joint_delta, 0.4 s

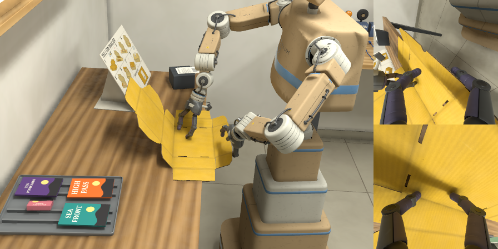R joints 81 6 -118 79 -44 -21 47, 458 -70 19, 35 16 -92, -40 92 1, 59, tips 0 -39 146, 0 37 146. L joints 49 42 -93 111 -23 -19 62, 297 60 36, 16 -69 -71, -32 64 -70, 62, tips 0 40 146, 0 -38 146. Torso joints 557. Base. Camera 596 1700 1048, -7 -87 -49, -100 7 3

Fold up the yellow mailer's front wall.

R490495493486505500494502t500500501i500503502 L599497505551431481517497t500498500i500500500 T499 B500500500
